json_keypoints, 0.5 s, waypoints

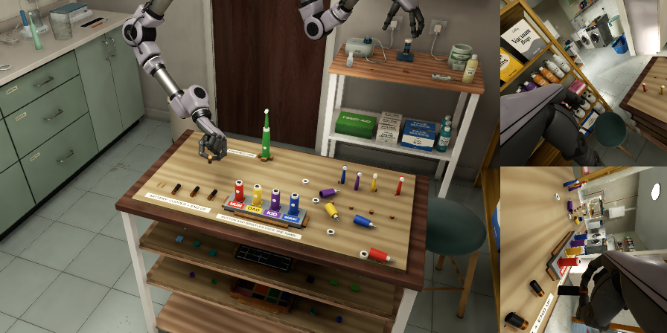R 258 -434 149, 23 -63 -74, 96 27 7, 1, tips 14 34 108, 22 55 109, 5 45 63, -12 42 56, -28 40 51. L 520 278 461, 0 0 -100, -100 0 0, 96, tips 15 12 123, 26 -105 124, 5 -106 125, -16 -106 122, -40 -102 103. Base. Camera 1124 -1227 953, -54 62 -58, 75 66 0
{"right": {"points": [229.6, -359.1, 238.1, 247.7, -437.3, 148.3, 267.8, -431.6, 149.8], "thumb": [13.9, 34.1, 107.7], "index": [21.6, 55.4, 108.7], "middle": [5.0, 44.7, 62.9], "ring": [-11.7, 42.0, 56.3], "little": [-27.7, 39.8, 51.2]}, "left": {"points": [520.1, 278.4, 580.8, 462.1, 278.4, 460.8, 578.1, 278.4, 460.8], "thumb": [15.0, 12.0, 123.1], "index": [25.9, -105.4, 124.4], "middle": [5.0, -106.2, 125.3], "ring": [-16.1, -106.3, 121.7], "little": [-39.7, -102.0, 103.2]}, "base": [0.0, 0.0, 0.000]}

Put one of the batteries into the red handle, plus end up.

{"right": {"points": [266.1, -329.1, 228.6, 310.4, -423.4, 168.3, 328.3, -416.4, 173.8], "thumb": [19.1, 49.9, 99.8], "index": [20.6, 41.4, 100.1], "middle": [5.0, 44.7, 62.8], "ring": [-11.7, 43.0, 55.3], "little": [-27.4, 39.9, 51.1]}, "left": {"points": [520.1, 278.5, 581.3, 462.1, 278.5, 461.3, 578.1, 278.5, 461.3]}, "base": [0.1, 0.0, 0.000]}
